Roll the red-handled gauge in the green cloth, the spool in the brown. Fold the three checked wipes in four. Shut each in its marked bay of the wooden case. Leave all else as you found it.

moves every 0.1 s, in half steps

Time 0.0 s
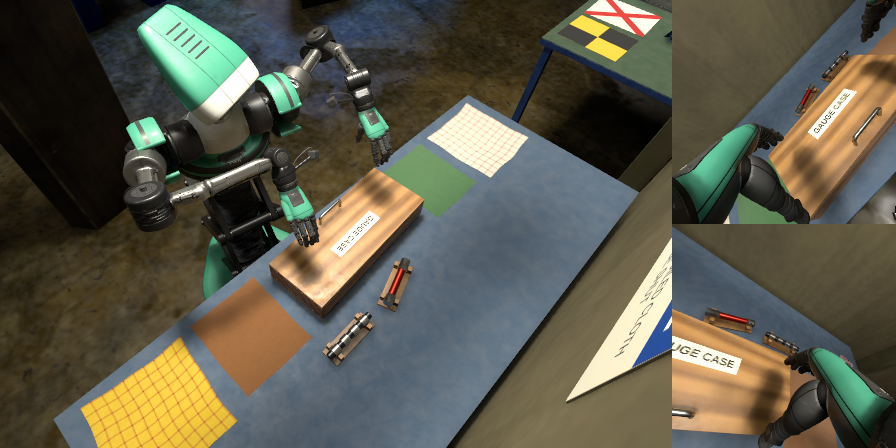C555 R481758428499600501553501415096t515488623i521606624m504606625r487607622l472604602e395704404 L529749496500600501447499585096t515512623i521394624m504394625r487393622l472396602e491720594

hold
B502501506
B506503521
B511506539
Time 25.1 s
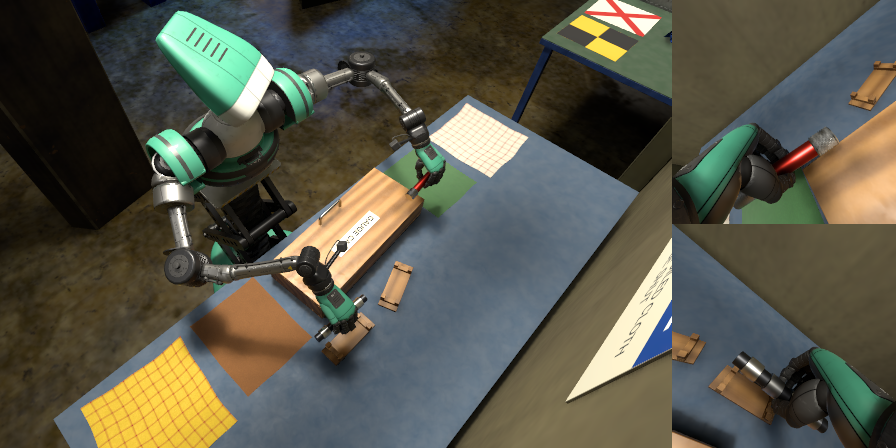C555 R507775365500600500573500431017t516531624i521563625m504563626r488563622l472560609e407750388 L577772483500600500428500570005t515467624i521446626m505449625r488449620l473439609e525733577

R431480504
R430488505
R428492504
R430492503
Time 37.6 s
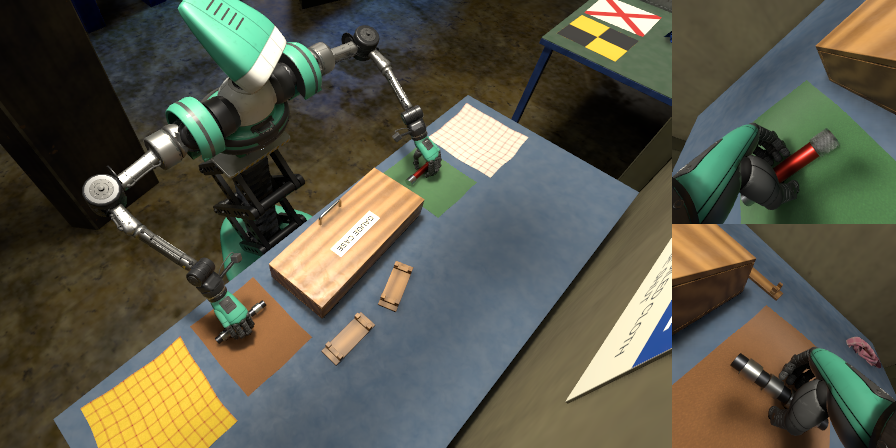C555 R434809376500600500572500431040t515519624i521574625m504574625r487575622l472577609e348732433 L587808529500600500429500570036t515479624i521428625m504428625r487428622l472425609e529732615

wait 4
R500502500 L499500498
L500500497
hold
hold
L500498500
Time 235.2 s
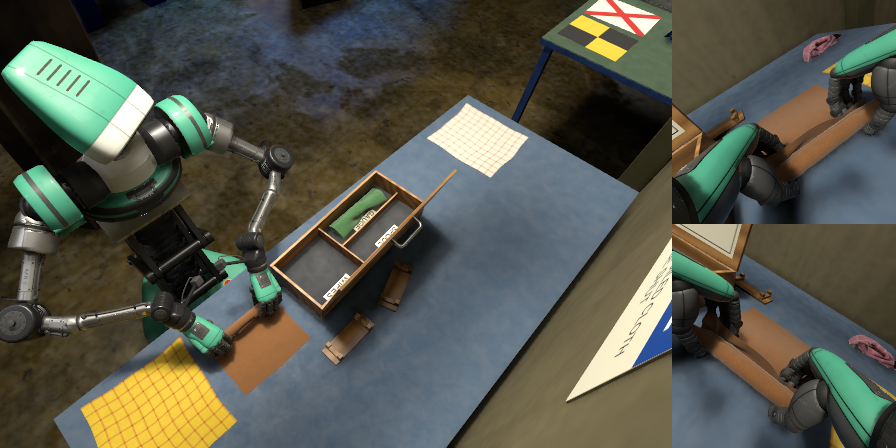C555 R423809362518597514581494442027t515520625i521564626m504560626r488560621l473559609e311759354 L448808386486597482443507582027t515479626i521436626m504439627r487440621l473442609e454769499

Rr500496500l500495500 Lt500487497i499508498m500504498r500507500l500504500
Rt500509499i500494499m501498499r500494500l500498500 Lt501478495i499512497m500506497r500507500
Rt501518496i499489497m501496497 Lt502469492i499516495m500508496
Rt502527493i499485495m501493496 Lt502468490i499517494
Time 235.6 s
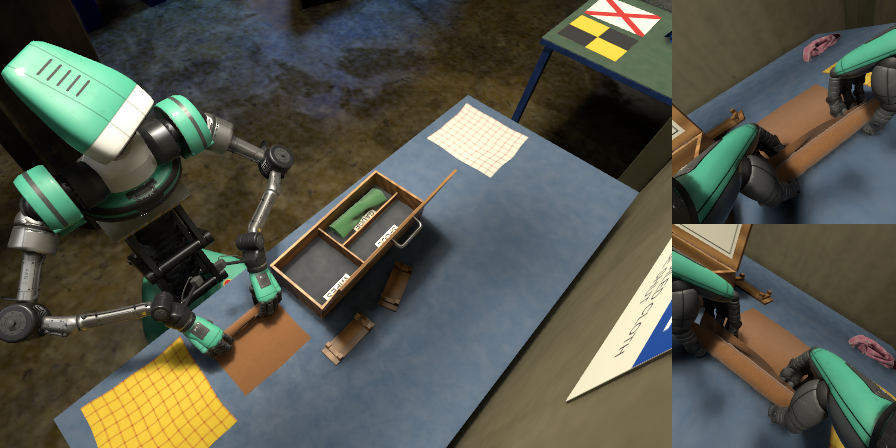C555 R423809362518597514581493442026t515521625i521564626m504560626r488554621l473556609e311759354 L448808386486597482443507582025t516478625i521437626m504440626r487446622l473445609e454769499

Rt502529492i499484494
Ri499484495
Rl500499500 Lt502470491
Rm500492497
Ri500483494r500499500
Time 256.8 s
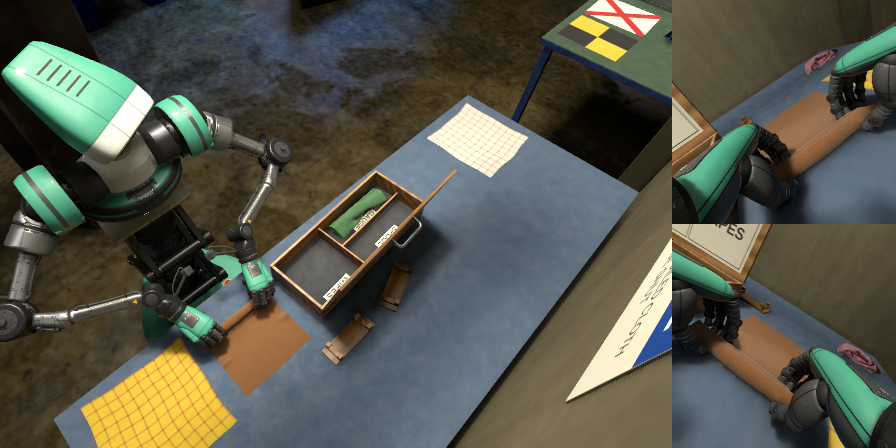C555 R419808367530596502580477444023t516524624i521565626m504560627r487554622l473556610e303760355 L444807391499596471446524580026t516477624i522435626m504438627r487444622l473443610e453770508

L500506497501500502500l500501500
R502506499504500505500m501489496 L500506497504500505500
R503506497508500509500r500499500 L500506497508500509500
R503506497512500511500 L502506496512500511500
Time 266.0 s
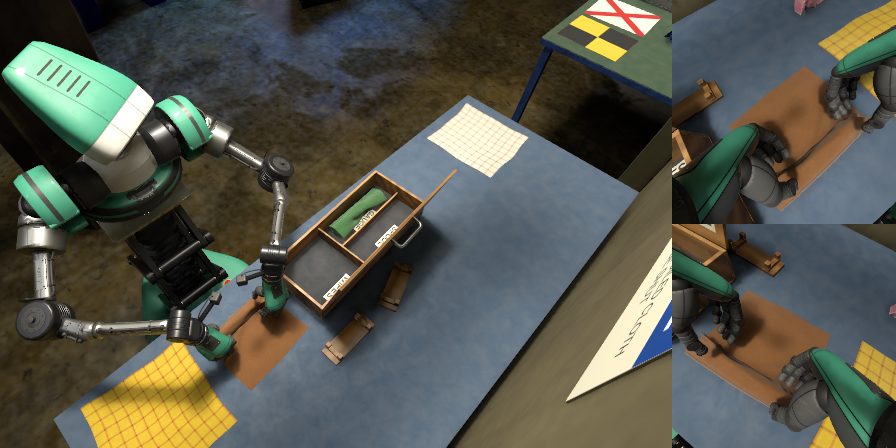C555 R423800362481584552573547450031t515524625i521570625m504570625r487570621l473572609e329752352 L448799387449583521452452573031t515476625i521430625m504430626r487429621l472428609e457759479

R493482513483504485500t500484500i500516500m500517500r501514500l500516500 L508468509495506494500t500517500i500484500m500484500r500486500l500484500
R491478518478504482500t500482500i500517500m500518500r500517500l499516498 L512458511495506494500t500515500i500486500m500486500r500486500l501489500
R492476522476504480500t500481500i500517500m500518500r500517500l499515496 L513452513494506492500
R493480529475504479500t500481499i500518499m500518500r500516500l499513494 L517452515494508492500l500498499
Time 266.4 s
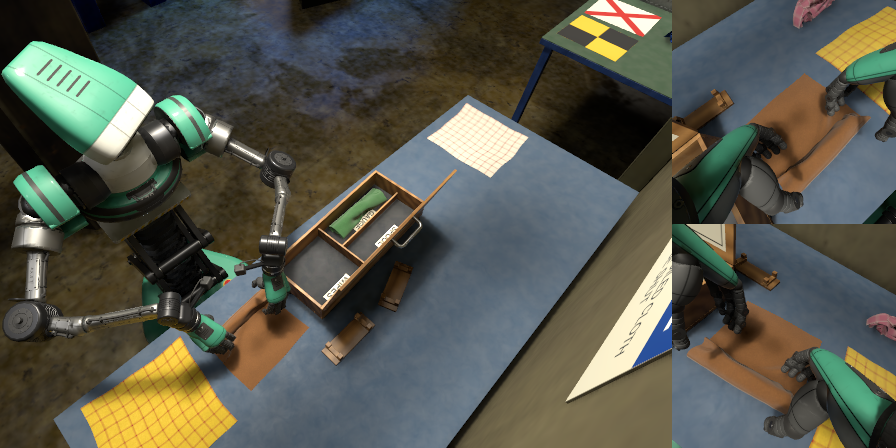C555 R422796365494592538577529443074t515502625i521592626m504592625r487592622l472592608e322751351 L451791389454587520453458577068t515495625i521412625m504412626r487411622l473411609e459757481

R492486535475504479500t500485498i500514499m500514500r500513500l500511495 L519454518494508492500l499497499
R493492536474504477500l500507496 L524460520494510492500l499498499
R495496535474506477500t500497499r500506500l500504498 L524468520492512491500
R495502538475506479500 L525474518492514491500
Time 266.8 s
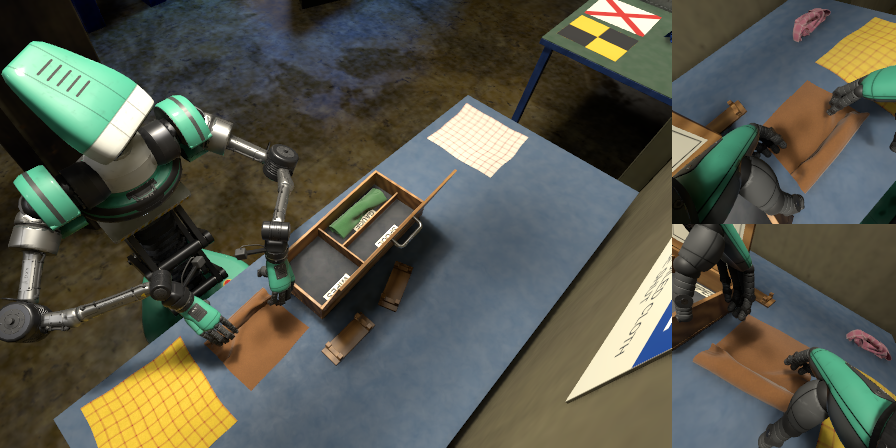C555 R421794371510597520577505437096t515488623i521606624m504606625r487605622l472603603e316753351 L455783393461590518456465582070t515496625i521411625m504411626r487410621l473409608e461754486

R497504541475506479500l500501499 L525480518492514491500
R497506544475506479500 L529486520492516491500
R498508545474506477500e506524511 L530490522492516491500
R498510545474506477500 L533490522492516491500
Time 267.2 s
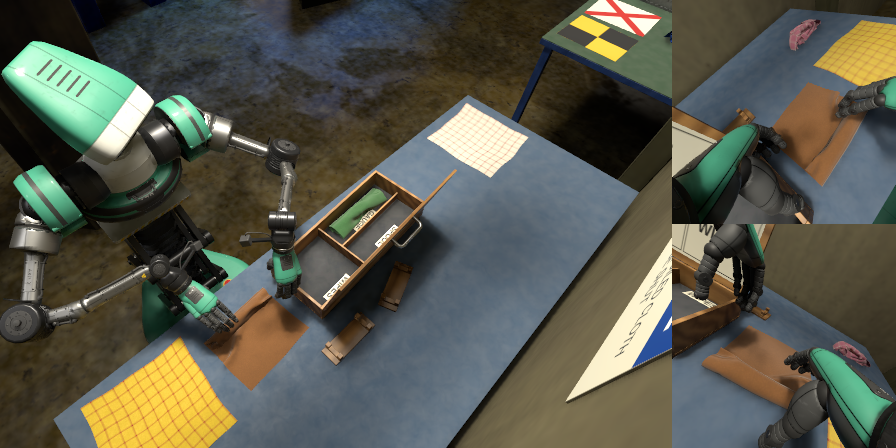C555 R421795379526597502573482434096t515488623i521606624m504606625r487607622l472604602e316757353 L461780396470594517463472589070t515496625i521411625m504411626r487410621l472409608e462752491

R498508545474506477500 L533492522494514492500
R498510545475506479500 L530494522494516492500
R500510544475506479500 L532492520492516491500
R500510541476504480500 L529492520492514491500
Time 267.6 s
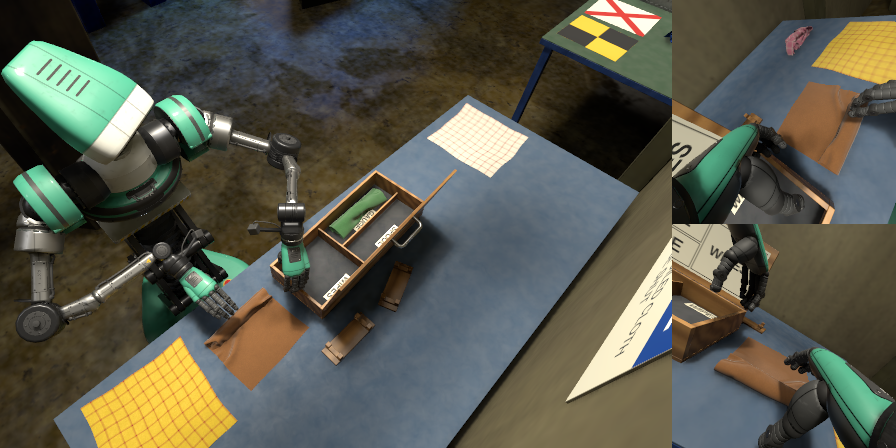C555 R421797388540590484566459437096t515488623i521606624m504606625r487607622l472604602e319765357 L468779401478596515472479594070t515496625i521411625m504411626r487410621l472409608e463751496

R498506535481504482500 L525494518495512494500
R497504525486504489500 L518496513496508495500
R500504516491502492500 L512498508497504497500
R501502507 L505498503499502498500
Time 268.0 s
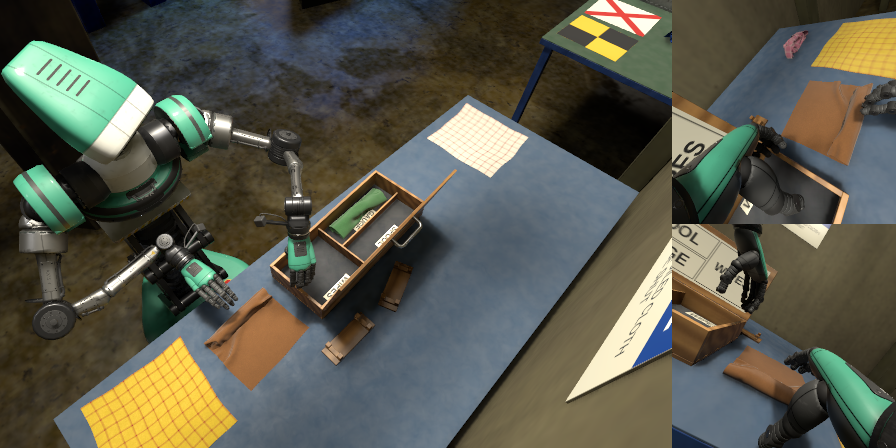C555 R421798393548584473560447441096t515488623i521606624m504606625r487607622l472604602e322770361 L473778404482597513477483596070t515496625i521411625m504411626r487410621l472409608e463751499

hold
hold
hold
Rl500497502
Rt510504502i500505498m500502500
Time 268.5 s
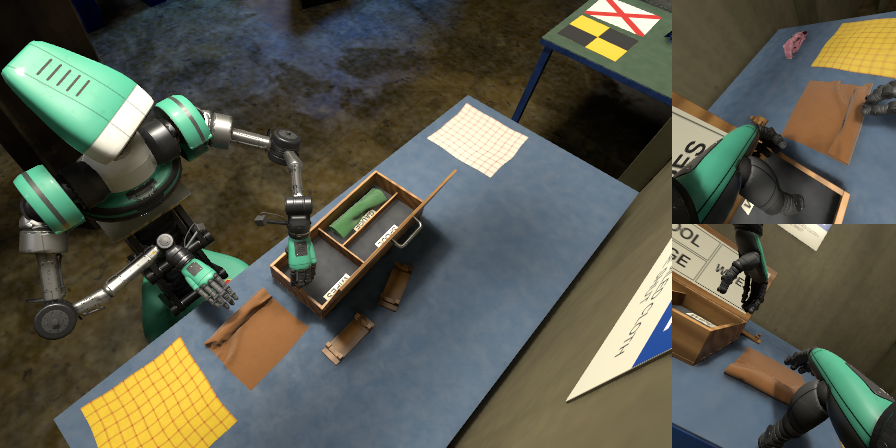C555 R421798394548583473560446441096t515488623i521606624m504606625r487607622l472603603e323770361 L473778404482598513477483596070t515496625i521411625m504411626r487410621l472409608e463751500

Rt540530500i502517492m500511498r500505498l500499501
Rt559561485i503525485m500530490r498516493l496507496
Rt548586465i505529479m500540481r496530483l492514490
Rt507589452m500529484l490515487
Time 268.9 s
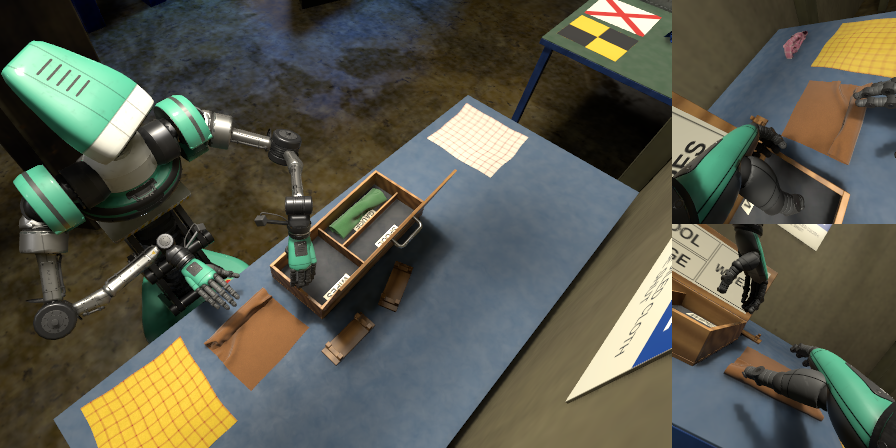C555 R421798393548583473560446441066t580557602i525634607m504641613r485629611l467612597e323770361 L473778404482598513477483596070t515496625i521411625m504411626r487410621l472409608e463751500

Ri502510491m500515489r497522483l492514486
Rt480530482i501504496m500507493l495508491
Rt488509496i500503496r499507493l497505494
Rt492504499m500504496
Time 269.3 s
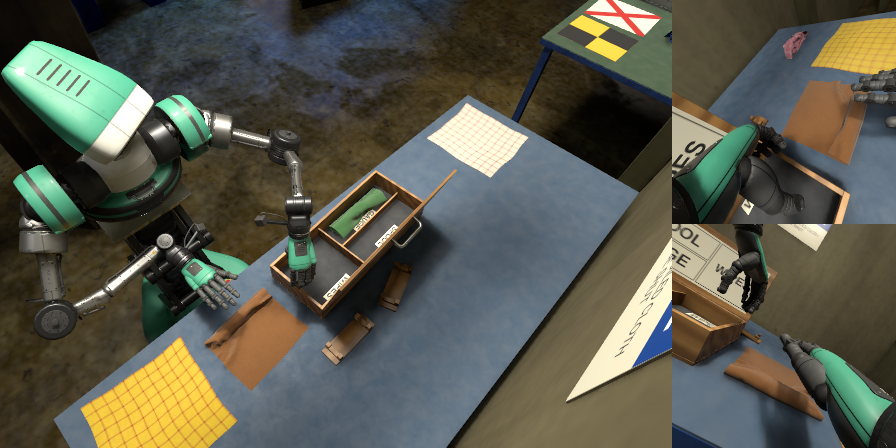C555 R421798393548583473560446441030t559601576i527641600m504651603r483645598l460622586e323770361 L473778404482598513477483596070t515496625i521411625m504411626r487410621l472409608e463751500

R500504500i500500499e505496496
R500508500i500499500
R500518500t500501499i501504495
R500528500
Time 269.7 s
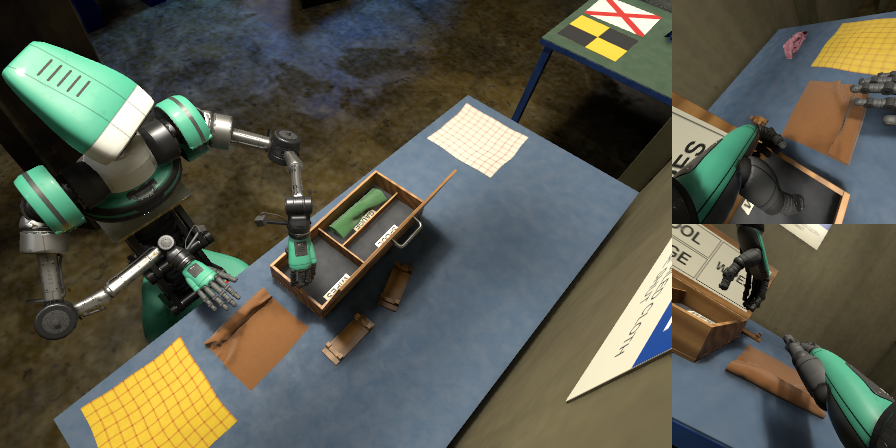C555 R421801393548583473560446441027t556604575i526639602m504653602r483645597l460623585e323770360 L473778404482598513477483596070t515496625i521411625m504411626r487410621l472409608e463751499

R500536500
R500540500
R498544501t501500500i500499500
R500546500e501510507
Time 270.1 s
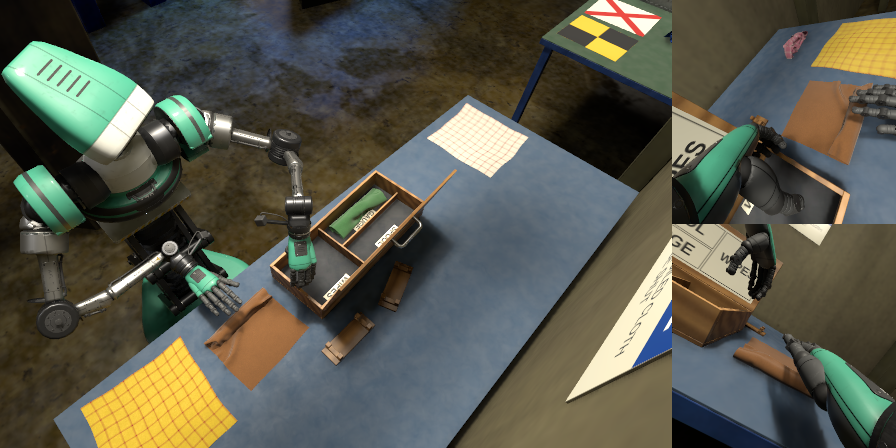C555 R421809393548583473560446441028t557604574i527639602m504653602r483645597l460623585e322773362 L473778404482598513477483596070t515496625i521411625m504411626r487410621l472409608e463751499

R500542500i500503496e502508506
R500536500e501508507
R498526501e498506507
R500516500t499500500
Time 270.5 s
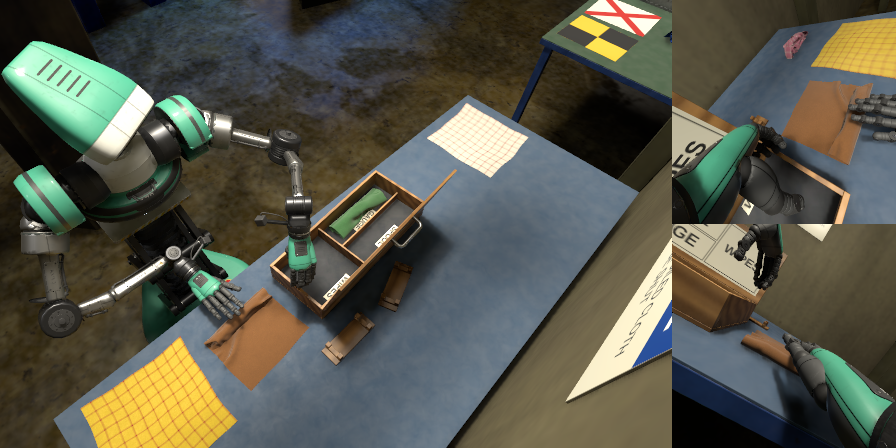C555 R421816393548583473560446441028t557603574i526641601m504653602r483645597l460623585e322775364 L473778404482598513477483596070t515496625i521411625m504411626r487410621l472409608e463751499

R500508500
hold
Ri500499500
Ri500503496
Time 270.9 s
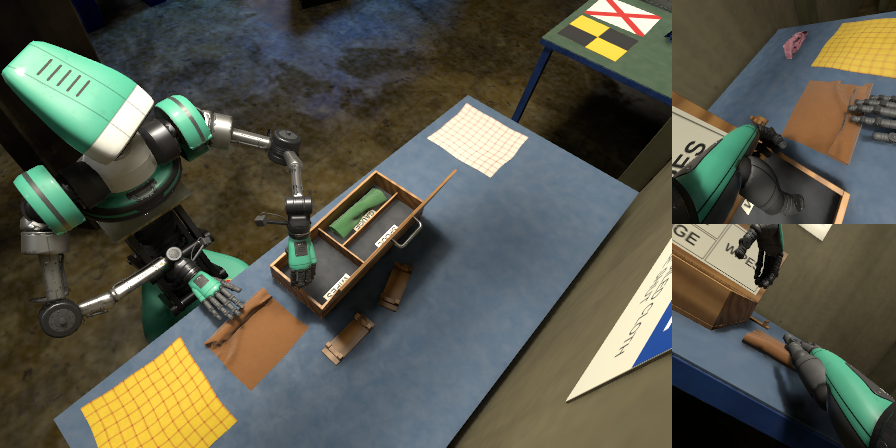C555 R421817393548583473560446441027t556604574i526639602m504653602r483645597l460623585e322775364 L473778404482597513477483596070t515496625i521411625m504411626r487410621l472409608e463751499

hold
hold
R500498500
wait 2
Ri500499500
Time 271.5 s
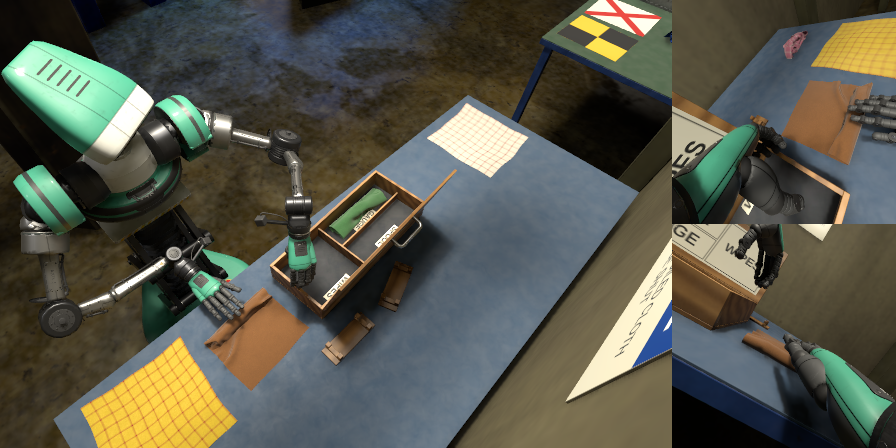C555 R421817393548583473560446441028t556604574i526641601m504653602r483645597l460623585e322775364 L473778404482598513477483596070t515496625i521411625m504411626r487410621l472409608e463751499

R501502502i501503496
R501504502
R500506500
R498506501
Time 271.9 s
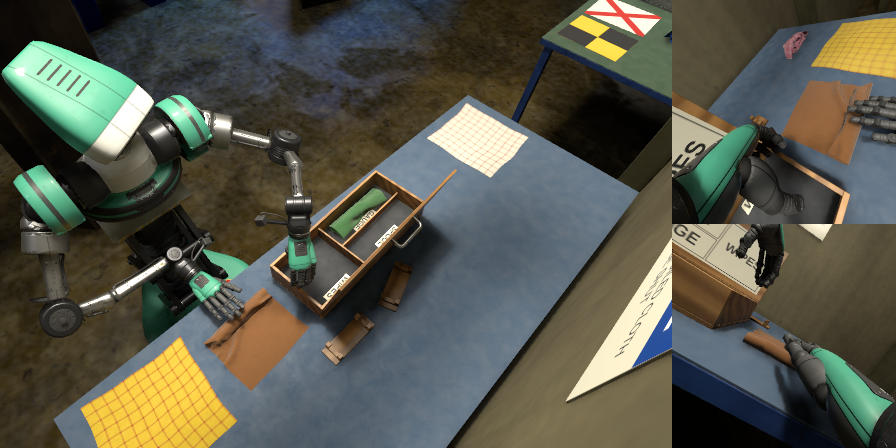C555 R422817393548583473560446441028t556604574i527641600m504653602r483645597l460623585e322775364 L473778404482598513477483596070t515496625i521411625m504411626r487410621l472409608e463751499

R498506501i500503496
R500506500i500499500
R500506500i500503496
R500506500i500503496
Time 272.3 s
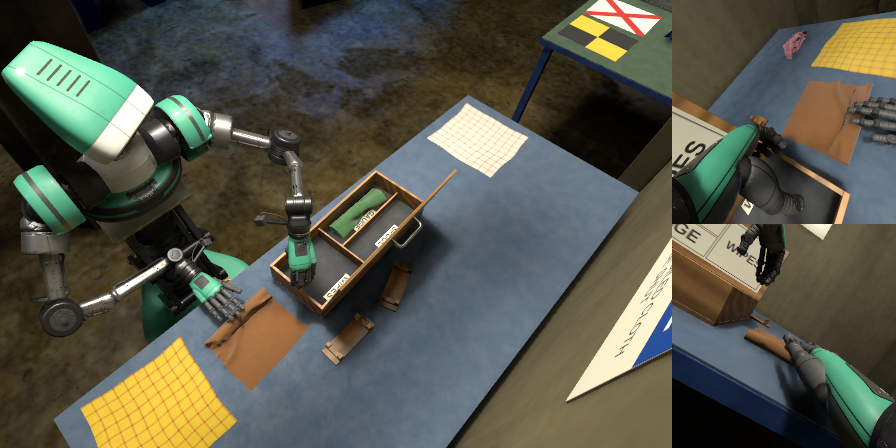C555 R422819394548583473560446441028t556604574i526639602m504653602r483645597l460623585e322776364 L473778404482598513477483596070t515496625i521411625m504411626r487410621l472409608e463751499

R500504500
R500504500
R498506501
R498506501
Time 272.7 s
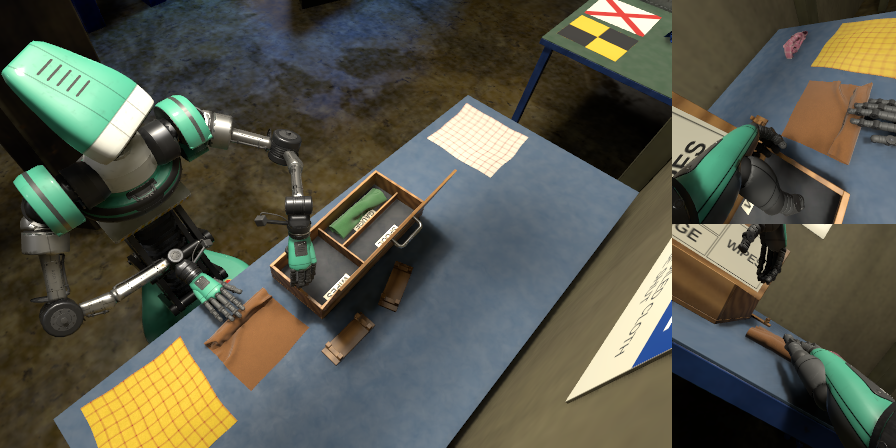C555 R421820394548583473560446441028t556604574i526640601m504653602r483645597l460623585e322776365 L473778404482598513477483596070t515496625i521411625m504411626r487410621l472409608e463751499

R500506500
R502506499
R500506500
R500506500
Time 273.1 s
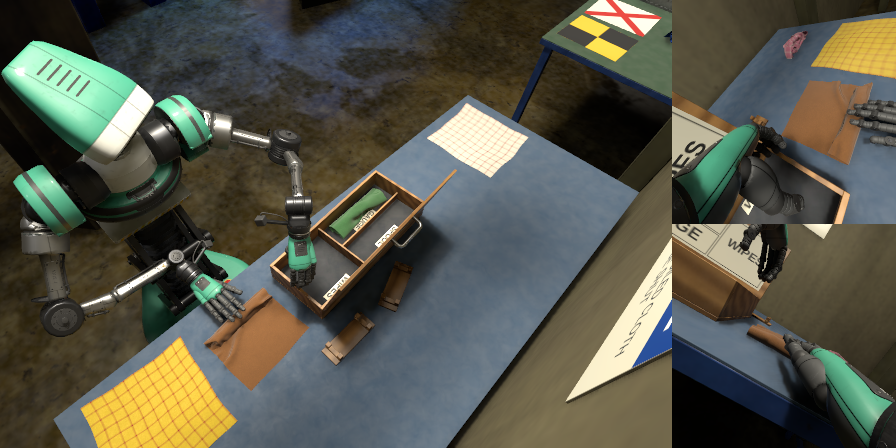C555 R422821394548583473560446441028t556604574i526641601m504653602r483646597l460623585e322776365 L473778404482598513477483596070t515496625i521411625m504411626r487410621l472409608e463751499

Ri500503496
Ri500500499r500499501
Ri500500498r500498502
Ri501504494
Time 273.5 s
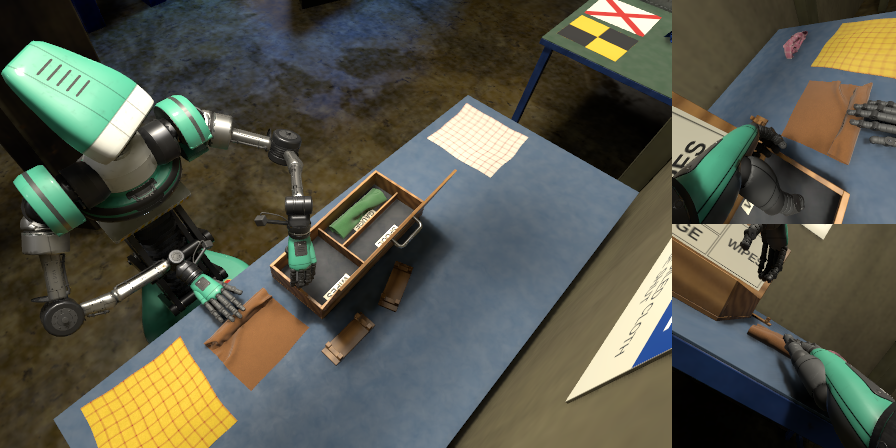C555 R422821394549583473560446441028t556604574i526641600m504653602r483646596l460623585e322777365 L473778404482598513477483596070t515496625i521411625m504411626r487410621l472409608e463751499

Ri501504493
Ri500501497r499498502
Ri500500499r499497503
Ri500499500r499497504
Ri500499500r499497504
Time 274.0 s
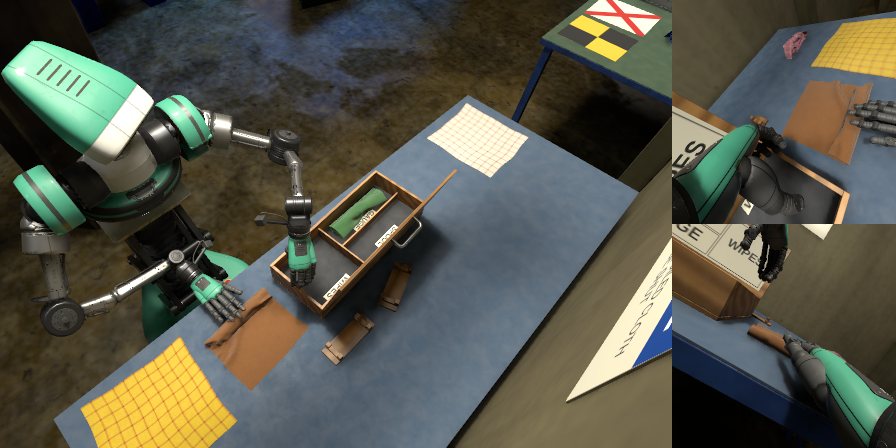C555 R422821394549583473560446441028t556604574i527641600m504653602r482646596l460623585e322777365 L473778404482598513477483596070t515496625i521411625m504411626r487410621l472409608e463751499

Ri500500499
Ri500503496r500497504
Ri500505494r500497503
Ri500504494
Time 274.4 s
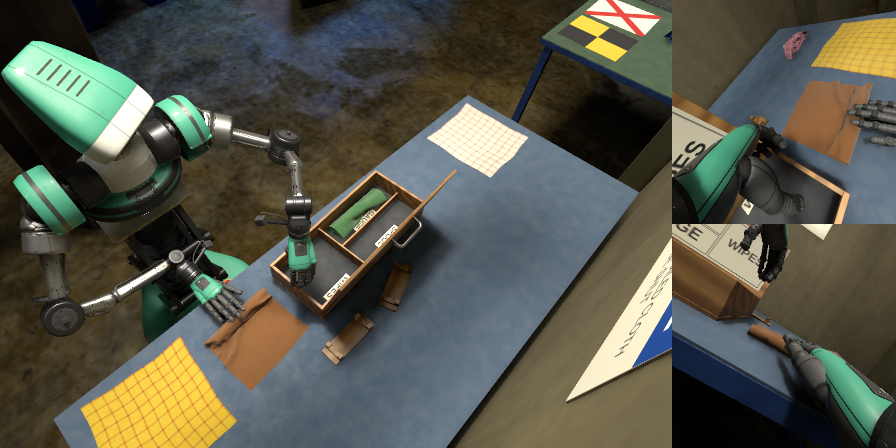C555 R422821393549583472560445441029t556604574i526642599m504653602r482646596l460623585e322777365 L473778404482598513477483596070t515496625i521411625m504411626r487410621l472409608e463751499

R502502499i501504494
R505502496i501502497r500496504
R509500492
R512500490i500502498r500495505
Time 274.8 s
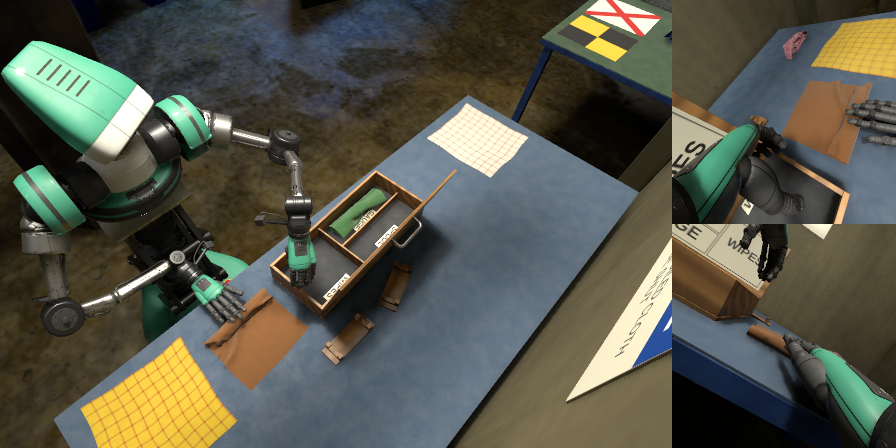C555 R423821393549583472560445441029t556604574i527642599m504653602r482645597l460623585e322776365 L473778404482598513477483596070t515496625i521411625m504411626r487410621l472409608e463751499

R514502489
R513502487
R514500489i500502497r500496505e509494495
R514498489r500495506e511492494
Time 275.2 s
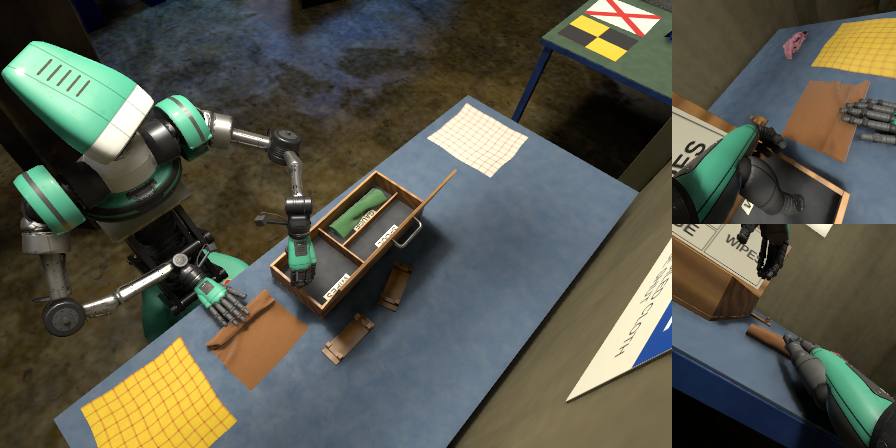C555 R426822390548583473560446441030t556604574i527644596m504653602r482644598l460623585e323776365 L473778404482598513477483596070t515496625i521411625m504411626r487410621l472409608e463751499

R514500489r500497504
R513500487
R514500489i500502498r500499502l500499501
R514500489r500499501
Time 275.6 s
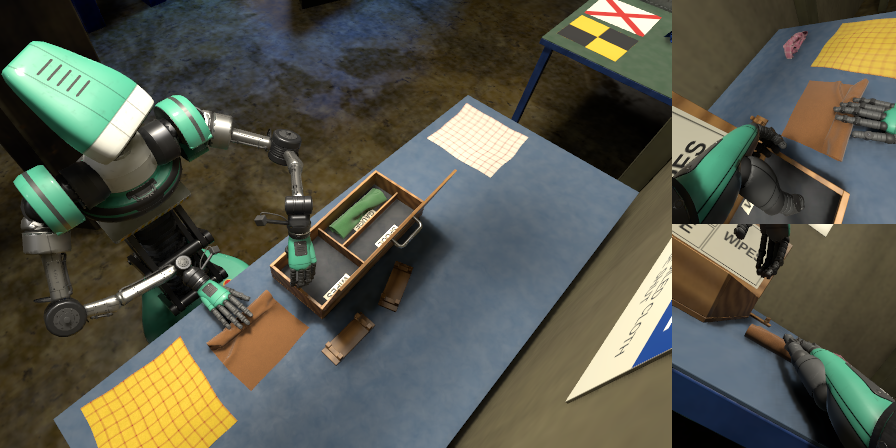C555 R428821388548583472560446441030t556604574i527644596m504653602r482644599l460624584e325775364 L473778404482598513477483596070t515496625i521411625m504411626r487410621l472409608e463751499

R513500487i500502497
R511502488i500500499r500497503
R509504492i500499501r499499500
R508504494i500498502r499500499
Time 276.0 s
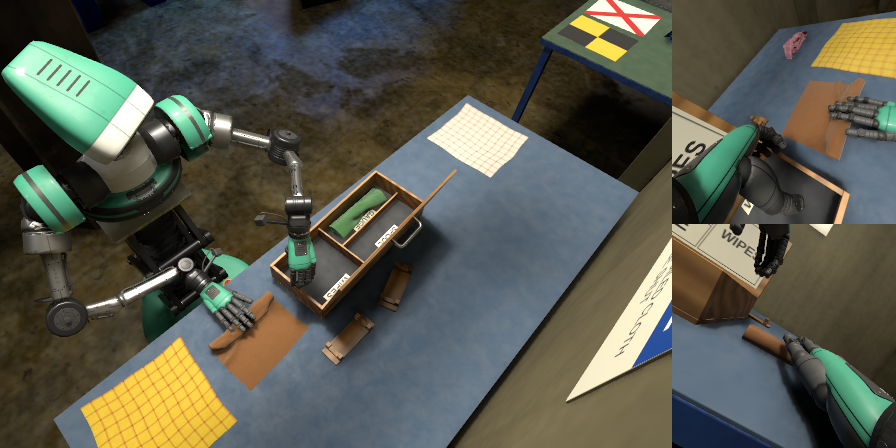C555 R431821386548583472560445441030t556604574i527645595m504653602r483643600l460623585e326775364 L473778404482598513477483596070t515496625i521411625m504411626r487410621l472409608e463751499

R505504496r499500498
Ri500499501r499500498
Rr499501497
Rr499501497
Rr499501497
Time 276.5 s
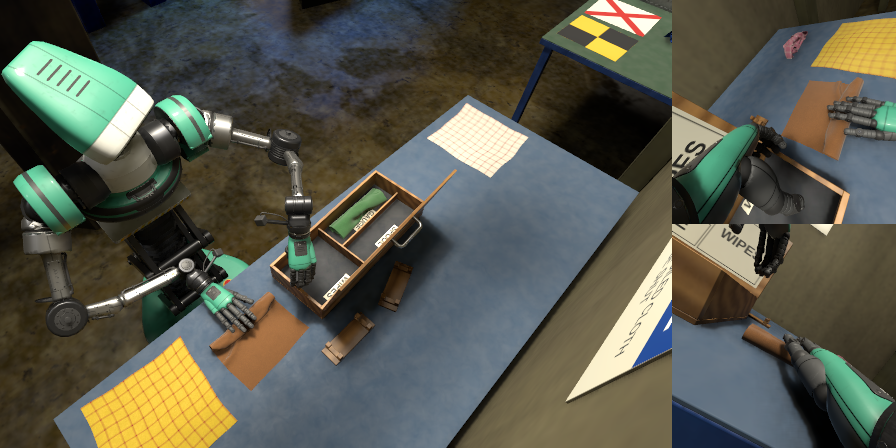C555 R431821386548583472560446441029t556604574i527643597m504653602r482643600l460623585e326775364 L473778404482598513477483596070t515496625i521411625m504411626r487410621l472409608e463751499

Rr499501496
Rr499502495
Rr500502495
Rr501502499
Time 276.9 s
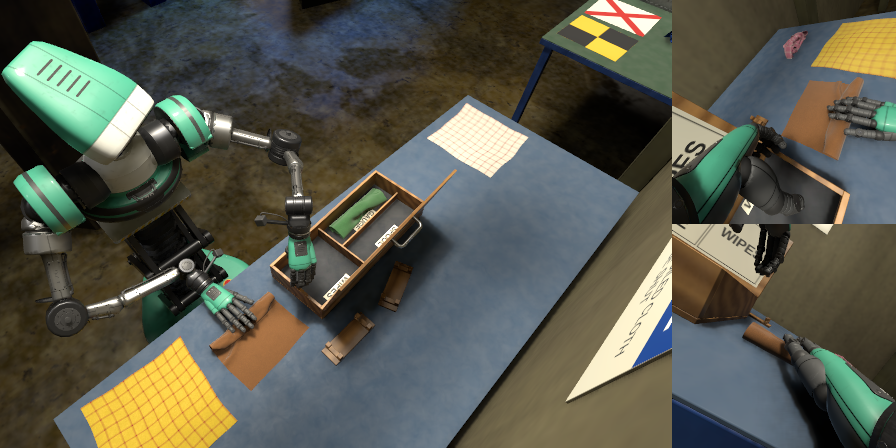C555 R431821386548583473560446441029t556604574i527643597m504653602r482645595l460623584e326775364 L473778404482598513477483596070t515496625i521411625m504411626r487410621l472409608e463751499

Rr501500501
Rr501499503
hold
hold
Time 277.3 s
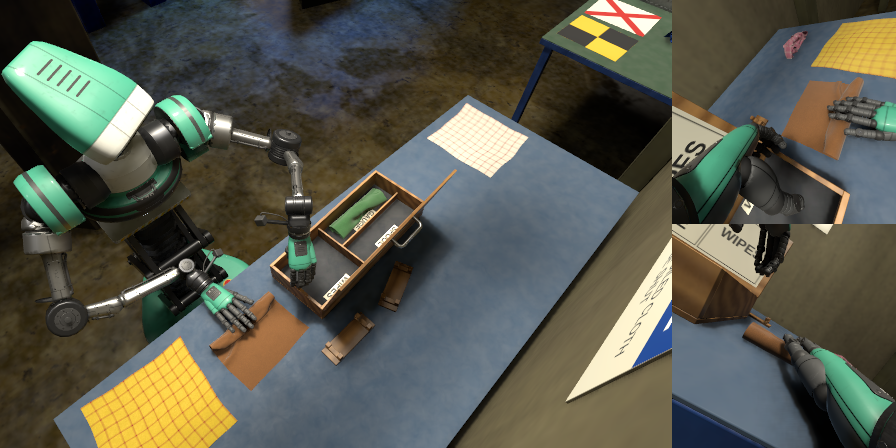C555 R431821386548583473560446441029t556604574i527643597m504653602r483645597l460623584e326775364 L473778404482598513477483596070t515496625i521411625m504411626r487410621l472409608e463751499

hold
Rr500500499l499499502
hold
Rr500500499l499498502
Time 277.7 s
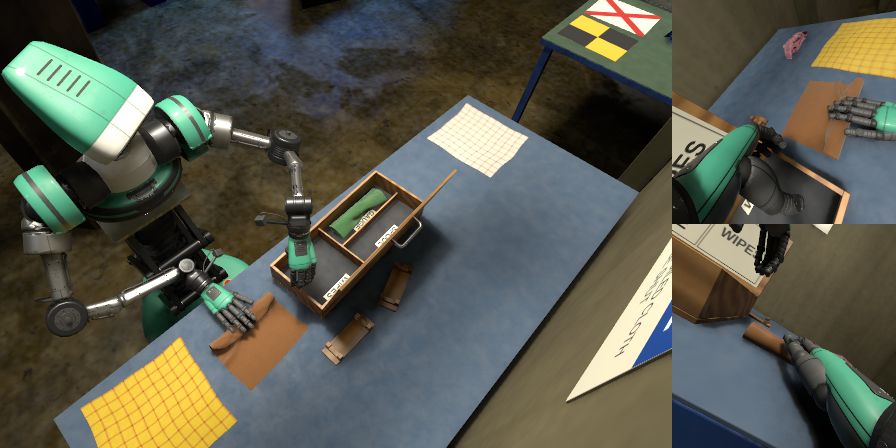C555 R431821386548583473560446441029t556604574i527643597m504653602r483645597l460624584e326775364 L473778404482598513477483596070t515496625i521411625m504411626r487410621l472409608e463751499

Rl499499501
hold
Rl499498502
hold
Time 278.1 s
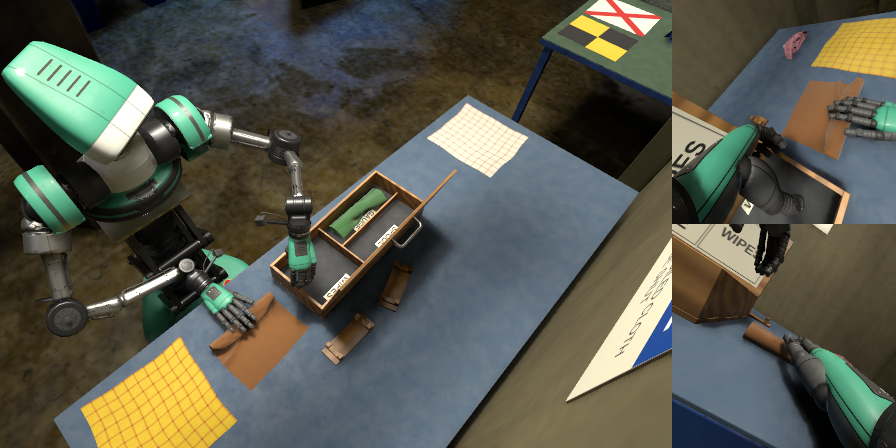C555 R431821386548583473560446441029t556604574i527643597m504653602r483645597l460623585e326775364 L473778404482598513477483596070t515496625i521411625m504411626r487410621l472409608e463751499

Rl499499501
Rl499498502
hold
hold
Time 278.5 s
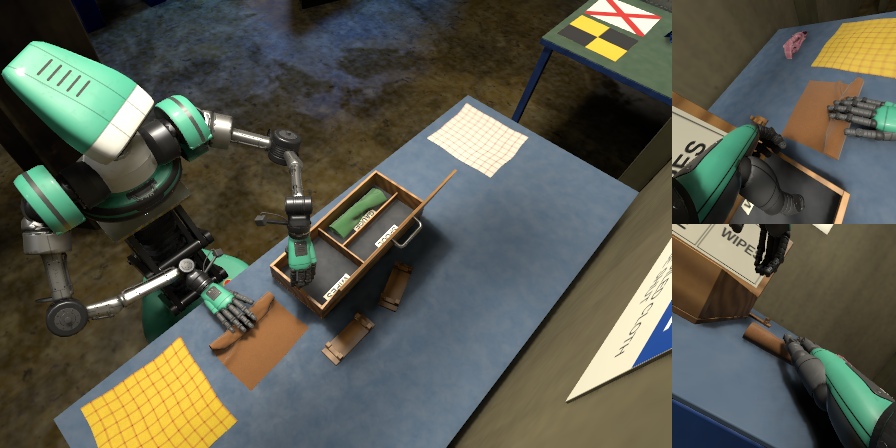C555 R431821386548583473560446441029t556604574i527643597m504653602r483645597l460623585e326775364 L473778404482598513477483596070t515496625i521411625m504411626r487410621l472409608e463751499

hold
Rl499498502
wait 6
Rl499497502
hold
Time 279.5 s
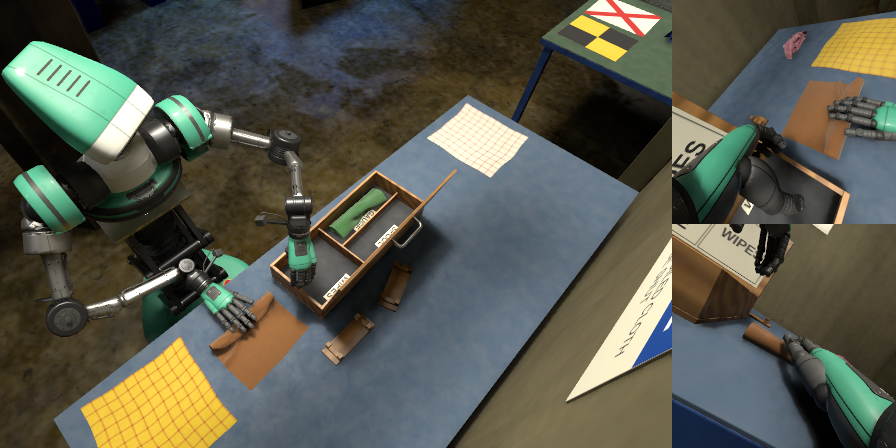C555 R431821386548583473560446441029t556604574i527643597m504653602r483645597l460623585e326775364 L473778404482598513477483596070t515496625i521411625m504411626r487410621l472409608e463751499

hold
Rl499498503
R502502499
R503502495
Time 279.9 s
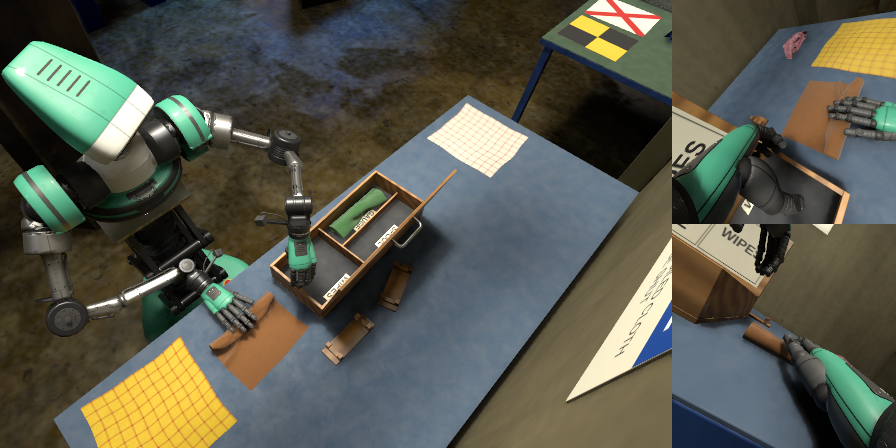C555 R431821385548583472560446441029t556604574i527643597m504653602r483645597l460623585e326775364 L473778404482598513477483596070t515496625i521411625m504411626r487410621l472409608e463751499

R508500491
R513500487
R517500486r500500501
R519502485e513494497
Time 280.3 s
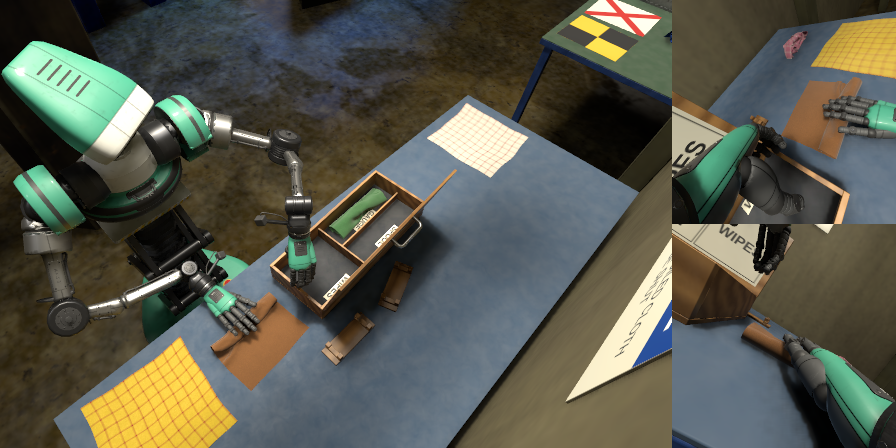C555 R434821383548583472560446441029t556604574i527643597m504653602r483645597l460622586e327774364 L473778404482598513477483596070t515496625i521411625m504411626r487410621l472409608e463751499

R519500485
R517500486
R517500486l500499501
R516500485
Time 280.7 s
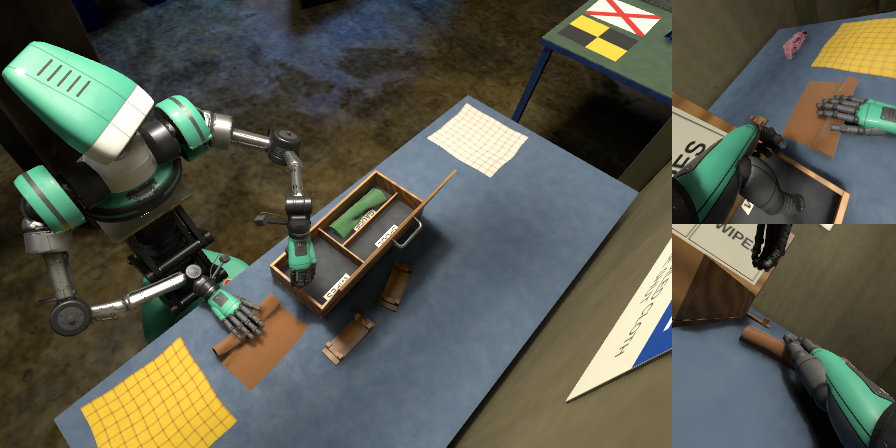C555 R438821380548583473560446441029t556604574i527643597m504653602r483645598l460622586e329773364 L473778404482598513477483596070t515496625i521411625m504411626r487410621l472409608e463751499

R516498485
R517498486
R517498486l499500500
R517498486l500501499
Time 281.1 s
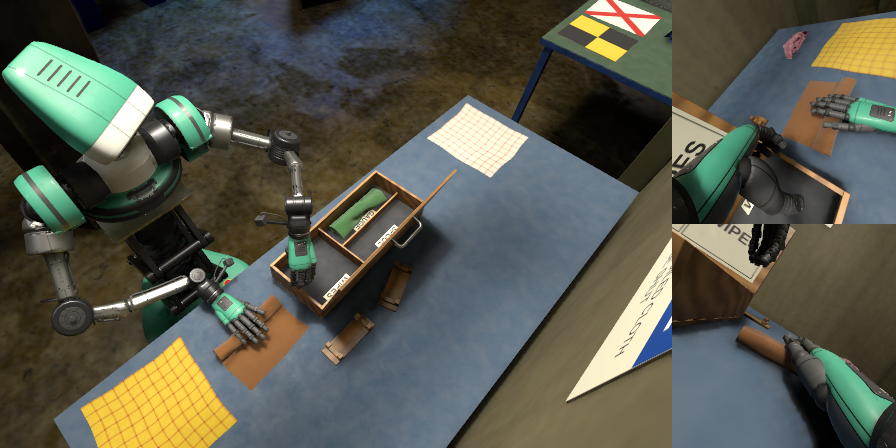C555 R441821377548583473560446441029t556604574i527643597m504653602r483645598l460621587e331773364 L473778404482598513477483596070t515496625i521411625m504411626r487410621l472409608e463751499

R516498487
R516498487l501501499e512492498
R514498489
R512500490t500501500
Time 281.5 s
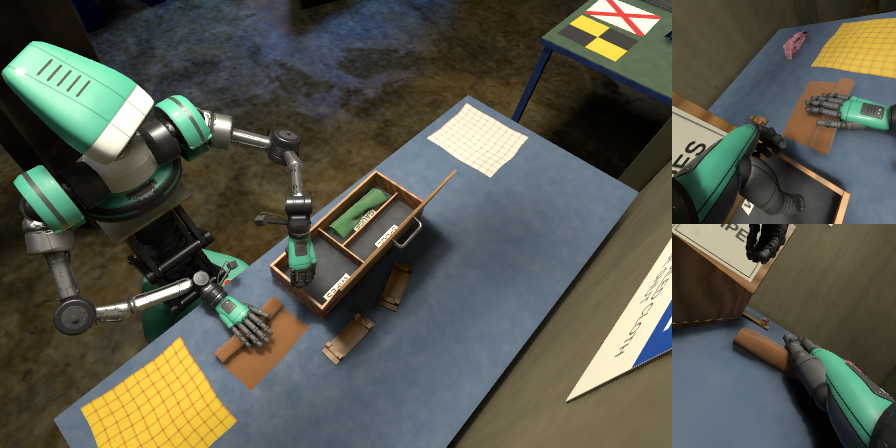C555 R444821375548583473560446441029t556604574i527643597m504653602r483645598l460622586e333772364 L473778404482598513477483596070t515496625i521411625m504411626r487410621l472409608e463751499

R508500494
hold
hold
hold
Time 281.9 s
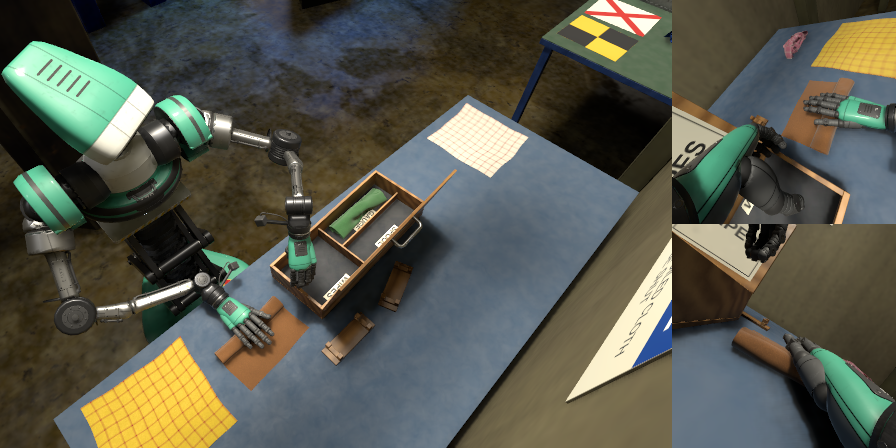C555 R445821374548583473560446441029t556604574i527643597m504653602r483645598l461622586e334772364 L473778404482598513477483596070t515496625i521411625m504411626r487410621l472409608e463751499

hold
hold
hold
hold
R500494500
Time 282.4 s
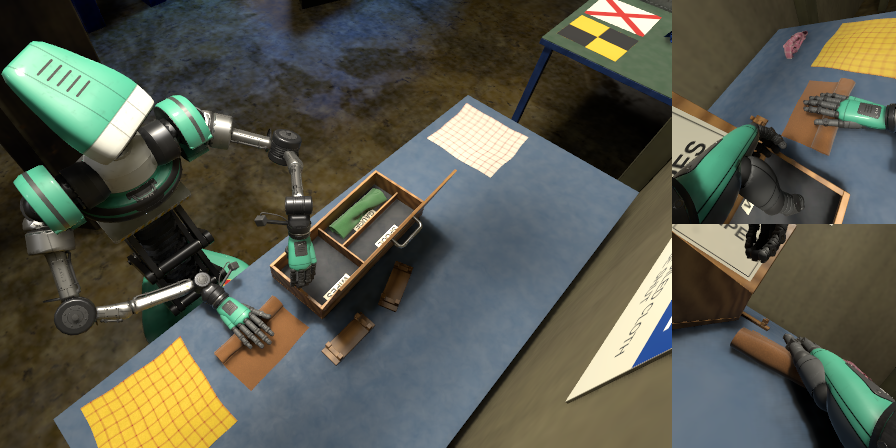C555 R445821374548583473560446441029t556604574i527643597m504653602r483645598l461622586e334772364 L473778404482598513477483596070t515496625i521411625m504411626r487410621l472409608e463751499

R500488500
R497476500
R493468503
R481470515
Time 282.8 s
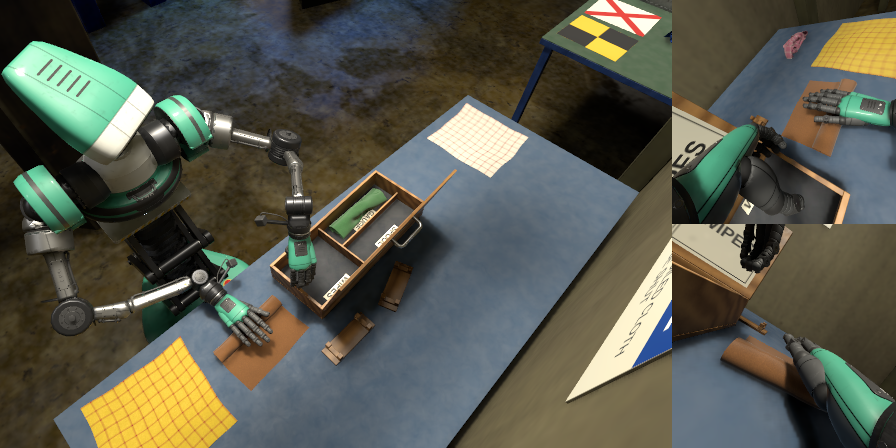C555 R444816374548583473560446441029t556604574i527643597m504653602r483645598l461622586e333771363 L473778404482598513477483596070t515496625i521411625m504411626r487410621l472409608e463751499

R469482528e485496494
R461492534e482502497
R458498534e482506499
R461506534e481510502
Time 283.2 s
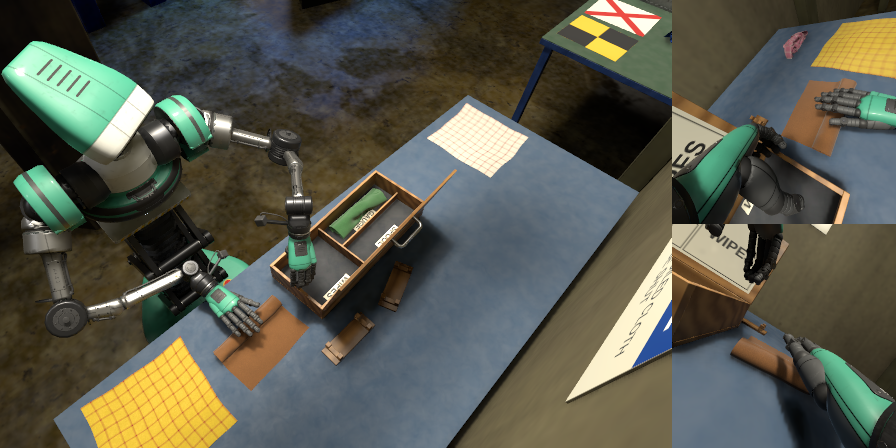C555 R436815381548583473560446441029t556604574i527643597m504653602r483645598l461622586e329771362 L473778404482597513477483596070t515496625i521411625m504411626r487410621l472409608e463751499

R464512532e485510504
R475524520
R488532510
R498528504
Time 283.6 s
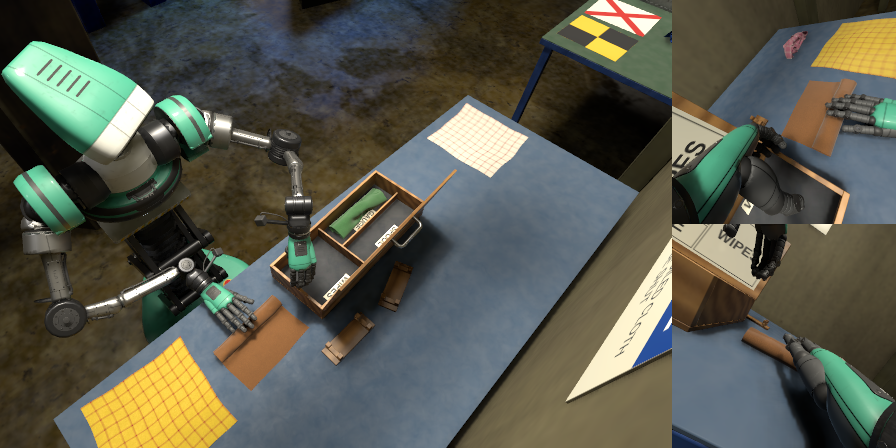C555 R432820385548583473560446441029t556604574i527643597m504653602r483645598l461622586e326773363 L473778404482598513477483596070t515496625i521411625m504411626r487410621l472409608e463751499

R501518502 L500500500
R502508499
hold
hold
R503500497
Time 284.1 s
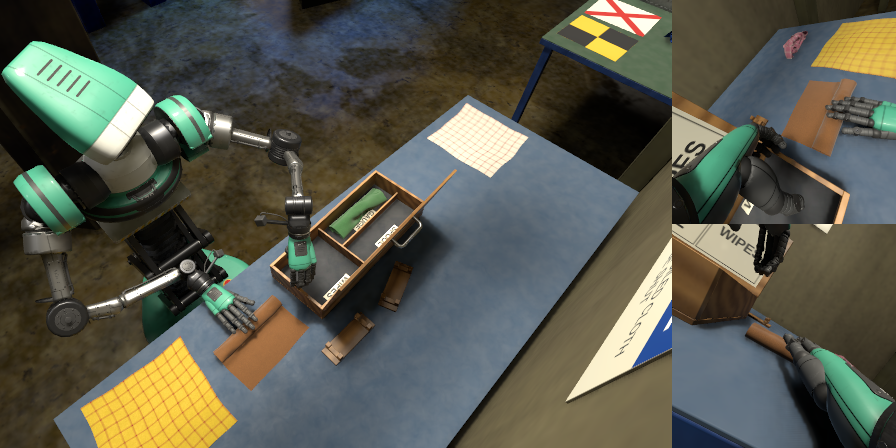C555 R432821385548583473560446441029t556604574i527643597m504653602r483645597l461622586e327774364 L473778404482598513477483596070t515496625i521411625m504411626r487410621l472409608e463751499

R508500494
R514500489r499499500
R516498485
R517498483l499500500
